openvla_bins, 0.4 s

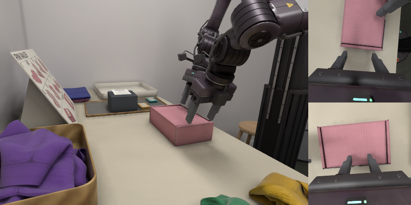R 121 1 722, -35 93 13, -38 -27 89, 41. L 135 43 574, -19 78 60, 92 -8 40, 66. Base. Camera 290, 4 -96 -27

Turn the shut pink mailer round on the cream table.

135 107 142 133 124 117 79 111 112 124 122 87 106 121 128 128 128
